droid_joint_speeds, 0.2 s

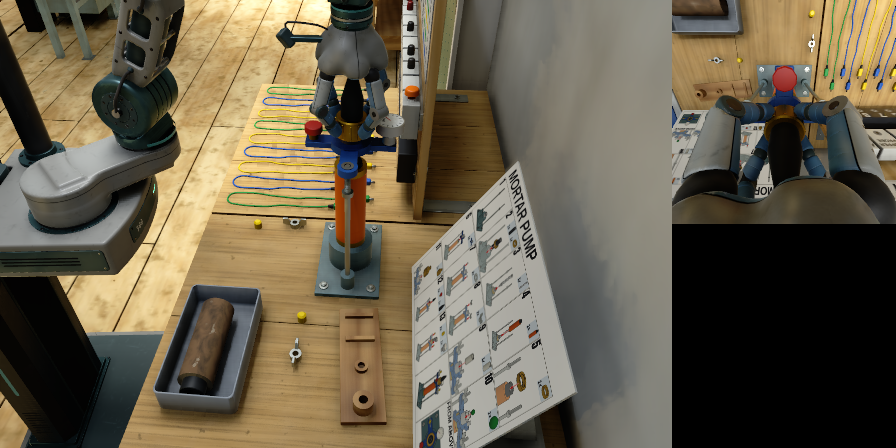R joints -39 56 17 73 3 90 -59, 568 -17 321, 0 0 -100, 78 63 0, 45, tips 0 -30 156, 31 0 157, 0 33 157, -32 0 157. Torso joints 575. Base. Camera 542 -793 794, 0 74 -67, 100 -1 -1

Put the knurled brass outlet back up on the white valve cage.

[-0.07, 0.11, 0.02, 0.07, -0.14, -0.08, 0.10, 0.81, 0.000, 0.000, 0.000, 0.000, 0.000, 0.000, 0.000, 0.000, 0.000, 0.000, 0.000, 0.000, 0.000, 0.000, 0.000, 0.00]
